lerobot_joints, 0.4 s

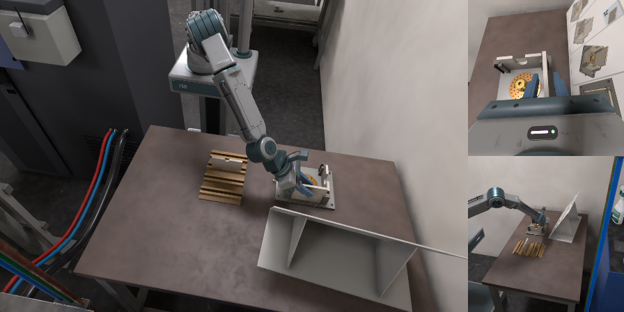R joints -14 61 25 79 50 30 71, 588 468 897, -1 76 -65, 100 1 0, 30. Torso joints 561. Base. Camera 1125 284 1624, -65 -7 -76, -17 98 5
{"j1.pos": -14.4, "j2.pos": 61.4, "j3.pos": 24.8, "j4.pos": 79.2, "j5.pos": 50.4, "j6.pos": 30.3, "j7.pos": 70.6, "grip.pos": 27, "t1.pos": 560.8, "forward.pos": 0.0, "left.pos": 0.0, "turn_left.pos": 0.0}

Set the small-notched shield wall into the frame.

{"j1.pos": -8.4, "j2.pos": 53.0, "j3.pos": 25.8, "j4.pos": 89.1, "j5.pos": 51.0, "j6.pos": 32.0, "j7.pos": 68.7, "grip.pos": 28, "t1.pos": 560.8, "forward.pos": 0.0, "left.pos": 0.0, "turn_left.pos": 0.0}
